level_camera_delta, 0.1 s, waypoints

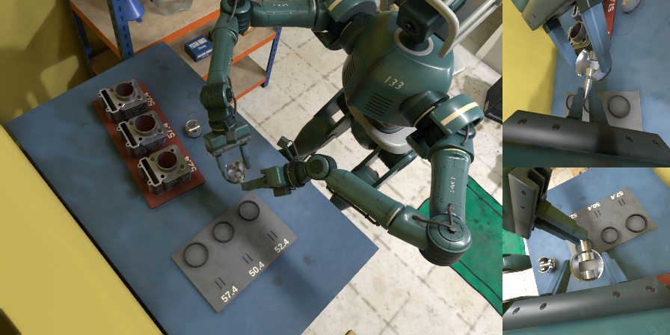R 74 910 485, 31 81 -50, -86 2 -51, 56. L 108 916 440, -77 64 2, 61 71 36, 11. Base. Camera 1866, 11 87 47, 99 -13 0

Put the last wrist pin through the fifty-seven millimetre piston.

R500500501500500500490 L496500506502501501489 B500500500
